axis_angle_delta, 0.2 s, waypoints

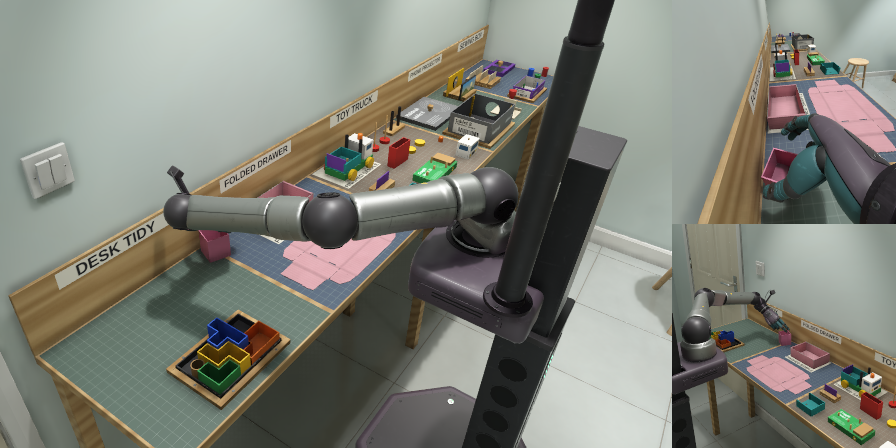R 674 196 107, 59 -23 -78, -37 -93 0, 80, tips 15 -1 125, 24 94 125, 7 94 125, -10 40 66, -22 39 59. Base. Camera -197 967 916, 44 -68 -58, -82 -57 4

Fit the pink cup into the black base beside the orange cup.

position: -0.1 0.0 -2.3; rotation: -0.06 0.13 -0.99 0.2; gripper: 7.4; thumb: 0.0 0.4 0.0; index: 0.0 -0.4 0.0; middle: 0.0 -0.2 0.0; ring: 0.0 0.1 -0.1; little: 0.0 0.0 0.0
base: 0.0 0.0 0.0
